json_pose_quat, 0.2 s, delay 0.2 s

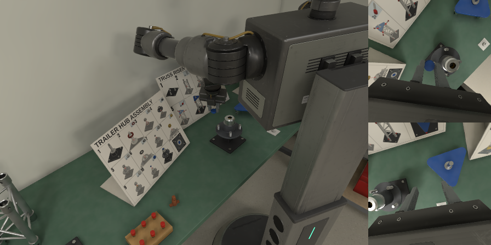R 438 -88 172, 30 15 -94, 42 -91 -1, 59. L 380 147 192, 24 -17 -96, -59 -81 0, 25. Base. Camera -504 556 885, 75 -22 -62, -32 -95 -4
{"right": {"position": [0.438, -0.088, 0.172], "rotation": [0.040, -0.962, -0.214, -0.166], "gripper": 0.059}, "left": {"position": [0.380, 0.147, 0.192], "rotation": [0.044, 0.940, -0.308, 0.141], "gripper": 0.025}, "base": [0.000, 0.000, 0.000]}

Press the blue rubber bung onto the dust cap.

{"right": {"position": [0.438, -0.089, 0.172]}, "left": {"position": [0.351, 0.084, 0.190], "rotation": [0.042, 0.947, -0.287, 0.140], "gripper": 0.015}}
